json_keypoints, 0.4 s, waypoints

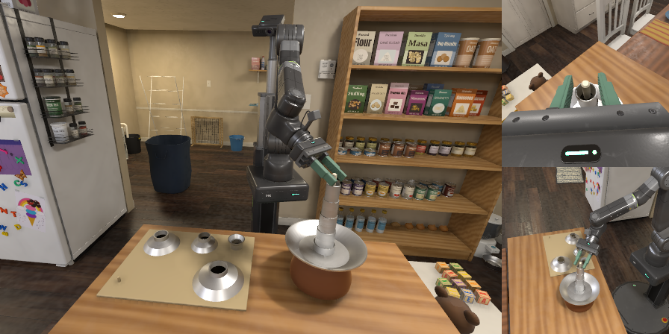R 621 -17 326, 72 47 -50, 55 -84 0, 38. Base. Camera 1148 -330 565, -92 16 -35, 16 99 3
{"arm": {"points": [533.9, -73.3, 386.2, 605.1, 7.3, 325.6, 636.5, -41.1, 325.7]}, "base": [0.0, 0.0, 0.000]}

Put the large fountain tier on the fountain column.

{"arm": {"points": [522.6, -79.9, 387.7, 583.0, 17.8, 327.8, 636.2, -64.1, 327.5]}, "base": [0.0, 0.1, 0.000]}
